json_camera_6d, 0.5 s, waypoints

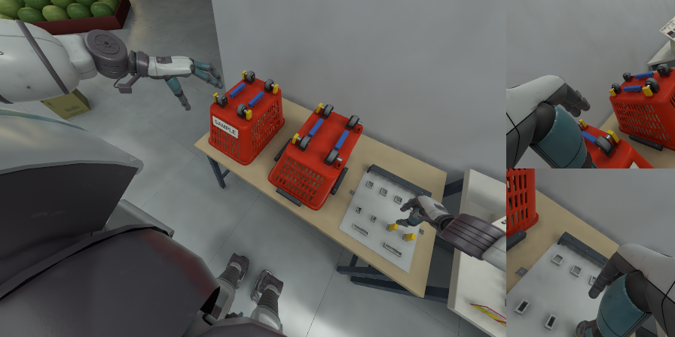R 588 183 660, -1 49 87, 60 -69 40, 24, tips 21 27 153, 22 89 155, 9 54 93. L -179 -260 594, 40 32 86, -85 49 21, 119, tips 21 14 152, 30 -130 154, 6 -130 154. Base. Camera 809, 0 -49 -87
{"right": {"position": [0.588, 0.183, 0.660], "rotation": [-0.800, -0.525, 0.289, 0.599, -0.695, 0.397], "gripper": 0.024, "thumb": [0.021, 0.027, 0.153], "index": [0.022, 0.089, 0.155], "middle": [0.009, 0.054, 0.093]}, "left": {"position": [-0.179, -0.260, 0.594], "rotation": [0.348, 0.813, -0.467, -0.847, 0.486, 0.214], "gripper": 0.119, "thumb": [0.021, 0.014, 0.152], "index": [0.030, -0.130, 0.154], "middle": [0.006, -0.130, 0.154]}, "base": [0.000, 0.000, 0.000]}

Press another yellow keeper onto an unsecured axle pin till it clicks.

{"right": {"position": [0.621, 0.233, 0.702], "rotation": [-0.800, -0.526, 0.289, 0.600, -0.697, 0.392], "gripper": 0.024, "thumb": [0.021, 0.027, 0.153], "index": [0.022, 0.089, 0.155], "middle": [0.009, 0.054, 0.093]}, "left": {"position": [-0.179, -0.259, 0.594], "rotation": [0.348, 0.812, -0.468, -0.847, 0.486, 0.214], "gripper": 0.119, "thumb": [0.021, 0.014, 0.152], "index": [0.030, -0.130, 0.154], "middle": [0.006, -0.130, 0.154]}, "base": [0.000, 0.000, 0.000]}
